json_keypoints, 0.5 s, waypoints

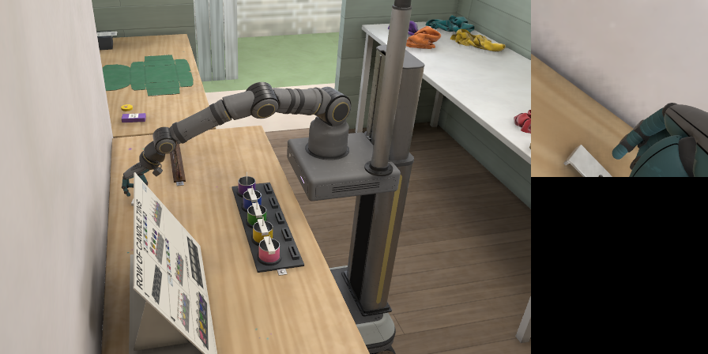R 705 47 26, 0 0 -100, 96 -28 0, 22, tips 13 15 104, 13 63 105, 5 37 62. Base. Camera 623 1506 971, -19 -83 -53, -98 22 1
{"arm": {"points": [704.9, 47.3, 145.9, 684.7, 53.3, 25.9, 725.0, 41.7, 25.9], "thumb": [12.9, 15.3, 104.5], "index": [12.8, 63.2, 105.4], "middle": [5.1, 36.6, 62.4]}, "base": [0.0, 0.0, 0.000]}

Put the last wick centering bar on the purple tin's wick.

{"arm": {"points": [705.0, 45.7, 133.5, 686.5, 51.2, 13.5, 723.4, 40.6, 13.4], "thumb": [12.9, 18.0, 104.5], "index": [12.8, 61.4, 105.4], "middle": [5.0, 36.6, 62.3]}, "base": [0.3, -0.7, 0.000]}
